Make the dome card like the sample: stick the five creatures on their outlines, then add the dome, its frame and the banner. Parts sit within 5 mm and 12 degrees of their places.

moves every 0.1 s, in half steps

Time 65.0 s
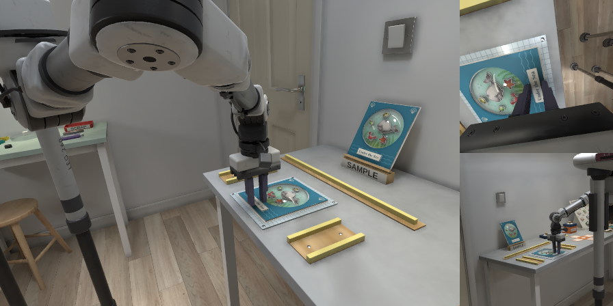C520 R511585391502600500408501461022e482490315

R486484493
R477494491
R479506494
R492510496
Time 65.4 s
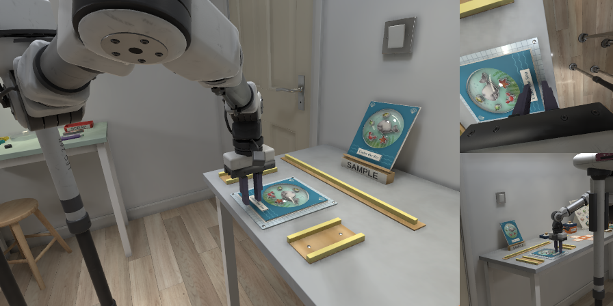C520 R507585390502600499408501461022e480488313

R497512500
R500510500
hold
hold
R500502500
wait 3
R500504500
hold
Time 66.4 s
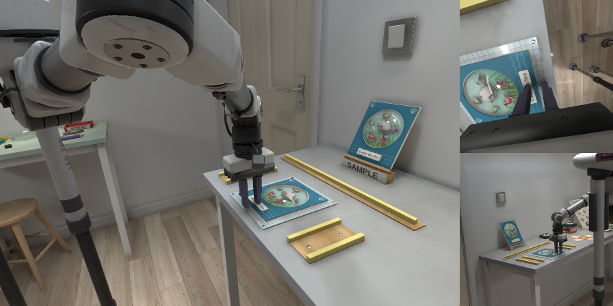C520 R507586390502600500408501461022e481489313

hold
R500480500
R503460500e490484498
R515452506
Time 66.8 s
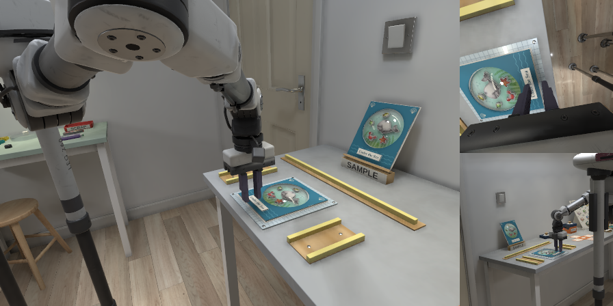C520 R508581390502600499408501461022e480487312

R529462513
R557476526
R582486537
R598494544
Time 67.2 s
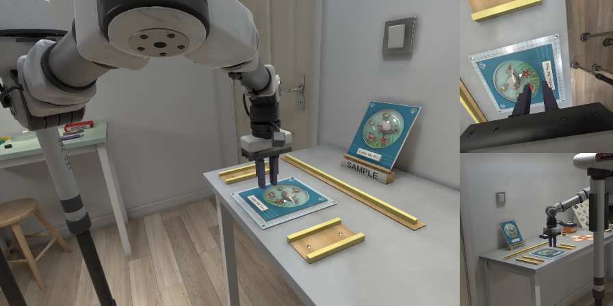C520 R520576396501600500408501461022e484487317

R602500546
R603506547
R599512546
R586520539499500498500
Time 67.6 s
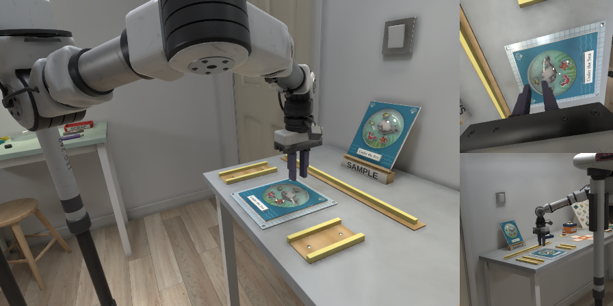C520 R541578405501600500408501461022e494493330

R567526531
R544530519
R523530509
R508530504
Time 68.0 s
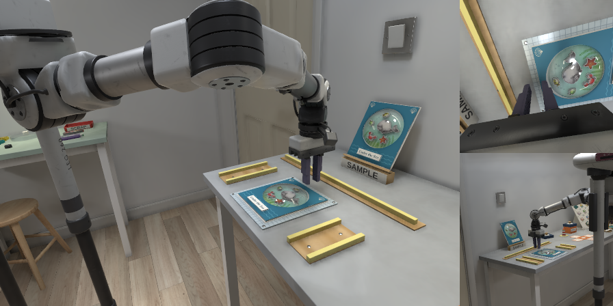C520 R549583408501600499408501461022e498498338

R503526500
R500522500500500500500
R500518500
R498512501
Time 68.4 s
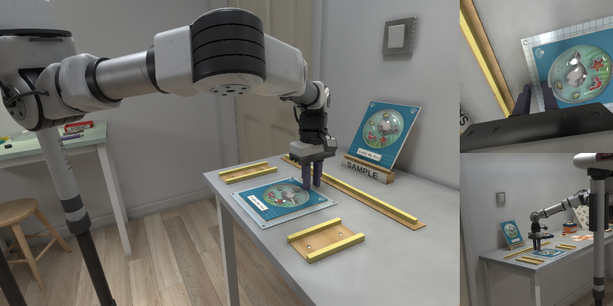C520 R549587408501600499408501461022e499501339

hold
hold
R500492500
R500470500
R501446502
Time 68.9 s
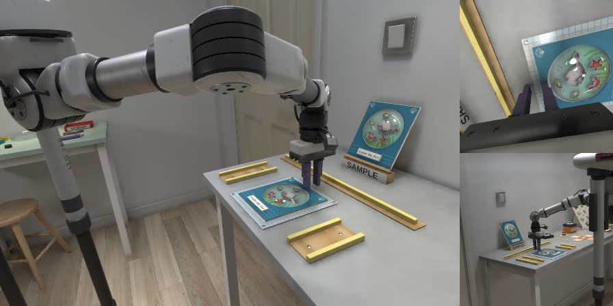C520 R549585408501600499408500461022e499499339

R497432500500500500540
R486424493500500500540
R476422486500500500540
R457426479500500500540
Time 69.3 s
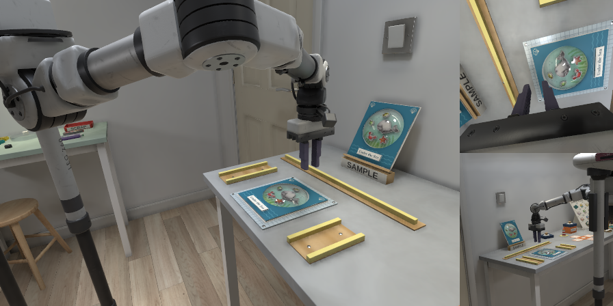C520 R546570407501600499408501461031e496491336

R444434473500500500540
R438446471500500500540e462464451
R440458471500500500540e467486450
R453470477501500502540e477508456
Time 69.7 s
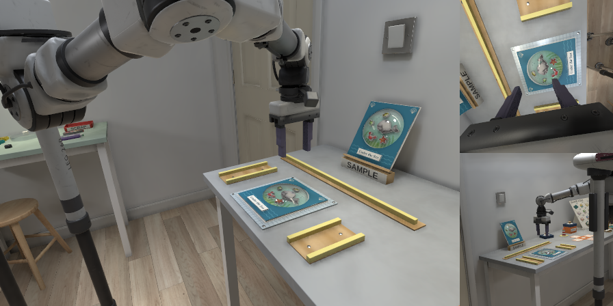C520 R535558402502600499408502461066e488483326

R466480484500500503540e486510470
R484490493498500501529
hold
R500500500500500500500
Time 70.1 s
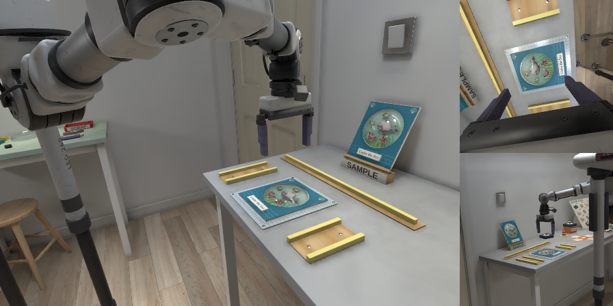C520 R530555400501600499408501461110e486484322

hold
hold
hold
hold
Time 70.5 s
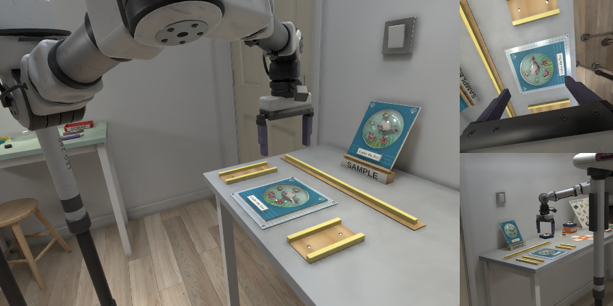C520 R530555400501600499408501461110e486484322

hold
hold
hold
hold
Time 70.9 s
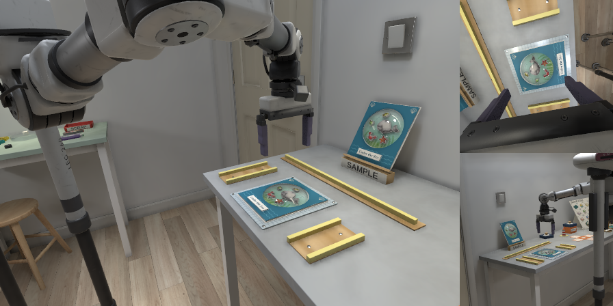C520 R530556400501600499408501461110e486484322

hold
hold
hold
hold
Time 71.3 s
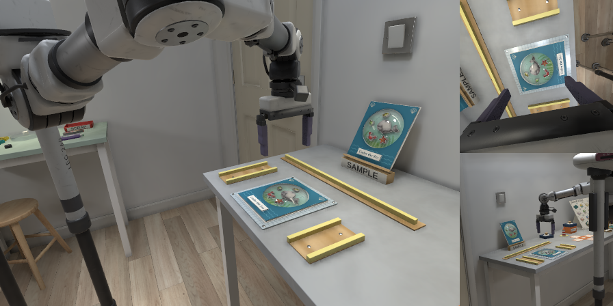C520 R530556400501600499408501461110e486484322

done
